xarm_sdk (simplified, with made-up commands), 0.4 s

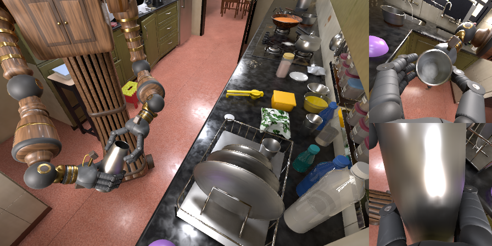R 619 66 98, -11 79 -61, 96 24 14, 37, tips 0 -33 143, 23 21 145, 0 21 145, -23 21 145. L 598 96 187, 63 -72 -30, -66 -69 28, 71, tips 0 47 145, 23 -34 147, 0 -41 147, -23 -40 147. Camera 1033 183 721, -66 24 -71, 33 94 0
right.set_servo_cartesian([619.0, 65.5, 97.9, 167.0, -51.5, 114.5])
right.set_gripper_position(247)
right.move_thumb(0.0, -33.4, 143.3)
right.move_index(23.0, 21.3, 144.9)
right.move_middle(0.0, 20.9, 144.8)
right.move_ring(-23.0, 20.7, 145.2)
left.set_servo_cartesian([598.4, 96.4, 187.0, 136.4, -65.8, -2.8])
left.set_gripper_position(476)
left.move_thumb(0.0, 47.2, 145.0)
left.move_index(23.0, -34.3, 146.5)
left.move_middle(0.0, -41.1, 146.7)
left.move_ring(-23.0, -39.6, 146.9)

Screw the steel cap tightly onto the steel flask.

right.set_servo_cartesian([619.0, 65.4, 98.3, 167.0, -51.5, 114.5])
right.set_gripper_position(146)
right.move_thumb(0.0, -5.2, 134.9)
right.move_index(23.0, 3.9, 140.0)
right.move_middle(0.0, 3.6, 140.0)
right.move_ring(-23.0, 3.9, 140.7)
left.set_servo_cartesian([597.9, 96.7, 187.6, 136.4, -65.9, -2.8])
left.set_gripper_position(571)
left.move_thumb(0.0, 52.9, 145.2)
left.move_index(23.0, -50.1, 146.3)
left.move_middle(0.0, -49.9, 146.7)
left.move_ring(-23.0, -50.1, 146.8)
